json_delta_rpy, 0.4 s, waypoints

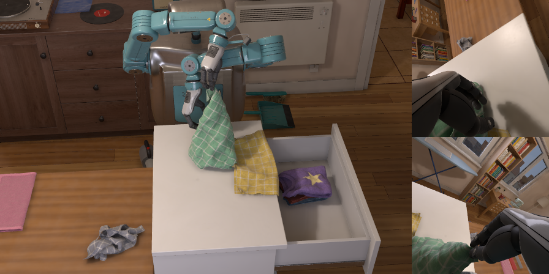R 417 40 495, 7 -5 -100, 81 -57 9, 0, tips 14 38 125, 22 51 126, 5 50 126. L 366 12 300, 4 56 -83, -63 66 41, 26, tips 15 -26 124, 21 -67 125, 5 -67 125. Base. Camera 1986 -29 1600, -76 2 -65, 5 100 -2

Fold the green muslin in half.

{"right": {"position": {"x": 0.2, "y": 0.3, "z": 0.2}, "thumb": {"thumb_x": 1.0, "thumb_y": 9.5, "thumb_z": -2.7}, "index": {"index_x": -0.9, "index_y": -6.1, "index_z": -1.8}, "middle": {"middle_x": 0.1, "middle_y": -2.9, "middle_z": -1.4}}, "left": {"position": {"x": 19.6, "y": 11.3, "z": -2.9}, "thumb": {"thumb_x": -0.1, "thumb_y": 0.0, "thumb_z": 0.0}, "index": {"index_x": 0.0, "index_y": 0.2, "index_z": -0.2}, "middle": {"middle_x": 0.0, "middle_y": -0.1, "middle_z": 0.0}}}
